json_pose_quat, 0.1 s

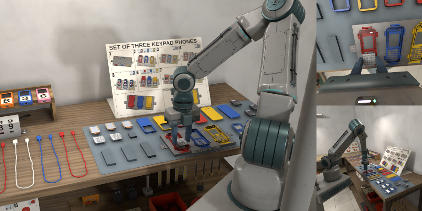R 407 -118 41, 0 -1 -100, -47 -88 1, 38. Base. Camera -242 778 716, 58 -68 -44, -76 -65 2
{"arm": {"position": [0.407, -0.118, 0.041], "rotation": [0.004, 0.970, -0.244, 0.000], "gripper": 0.038}, "base": [0.000, 0.000, 0.000]}

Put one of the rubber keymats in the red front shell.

{"arm": {"position": [0.407, -0.118, 0.037], "gripper": 0.036}}
